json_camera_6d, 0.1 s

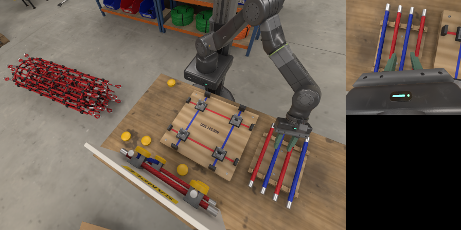R 457 132 696, -5 87 50, -95 -20 25, 38. Base. Camera 817, -12 -51 -85
{"arm": {"position": [0.457, 0.132, 0.696], "rotation": [-0.318, 0.457, -0.830, -0.947, -0.199, 0.253], "gripper": 0.038}, "base": [0.000, 0.000, 0.000]}

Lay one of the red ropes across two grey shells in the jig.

{"arm": {"position": [0.480, 0.160, 0.697], "rotation": [-0.428, 0.428, -0.796, -0.896, -0.314, 0.313], "gripper": 0.038}, "base": [0.000, 0.000, 0.000]}
